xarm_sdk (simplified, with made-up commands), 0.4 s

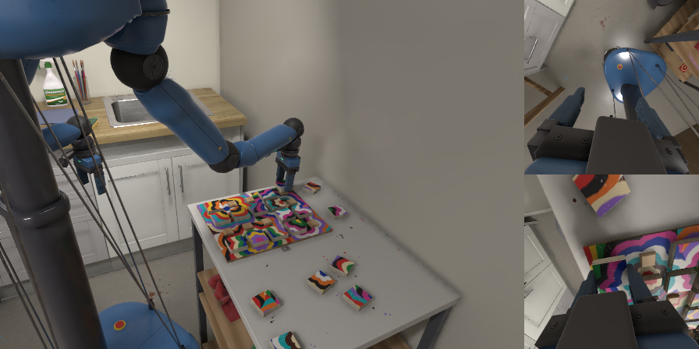R 593 -302 900, -7 4 -100, -50 -87 0, 53. L 147 224 906, 0 0 -100, 0 -100 0, 94. Base. Camera -391 -838 1571, 73 47 -49, 56 -83 5
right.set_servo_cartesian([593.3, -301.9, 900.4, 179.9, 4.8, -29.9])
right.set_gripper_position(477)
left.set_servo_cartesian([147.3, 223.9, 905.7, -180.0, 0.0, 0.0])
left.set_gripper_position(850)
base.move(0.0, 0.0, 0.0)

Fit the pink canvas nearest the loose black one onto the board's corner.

right.set_servo_cartesian([589.3, -303.1, 883.7, 179.9, 4.8, -30.0])
right.set_gripper_position(391)
left.set_servo_cartesian([147.3, 223.8, 905.7, -180.0, 0.0, 0.0])
base.move(0.0, -0.1, 0.0)
